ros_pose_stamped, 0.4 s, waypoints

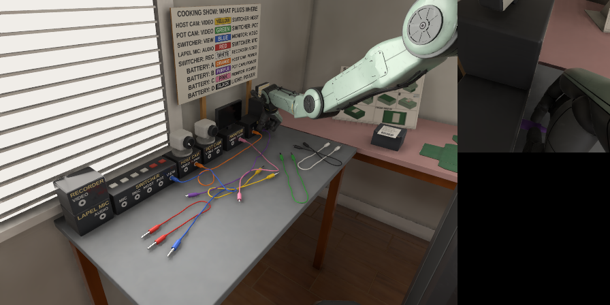R 670 -498 22, 39 10 -91, -25 -94 -21, 0, tips 21 41 129, 25 66 131, 8 54 75, -14 52 67. Base. Camera 115 727 635, 46 -75 -48, -85 -52 1
pose: {position: {x: 0.6697, y: -0.4979, z: 0.0217}, orientation: {x: -0.968, y: 0.144, z: -0.190, w: 0.082}}
gripper: {position: 0.0000}
thumb: {thumb_x: 0.0206, thumb_y: 0.0415, thumb_z: 0.1287}
index: {index_x: 0.0246, index_y: 0.0664, index_z: 0.1311}
middle: {middle_x: 0.0083, middle_y: 0.0544, middle_z: 0.0751}
ring: {ring_x: -0.0142, ring_y: 0.0516, ring_z: 0.0670}
base: {forward: 0.0000, left: 0.0000, turn_left: 0.000}

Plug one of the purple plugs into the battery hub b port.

pose: {position: {x: 0.6740, y: -0.4986, z: 0.0227}, orientation: {x: -0.967, y: 0.144, z: -0.192, w: 0.081}}
thumb: {thumb_x: 0.0273, thumb_y: 0.0649, thumb_z: 0.1158}
index: {index_x: 0.0297, index_y: 0.0453, index_z: 0.1169}
middle: {middle_x: 0.0083, middle_y: 0.0544, middle_z: 0.0752}
ring: {ring_x: -0.0142, ring_y: 0.0516, ring_z: 0.0671}
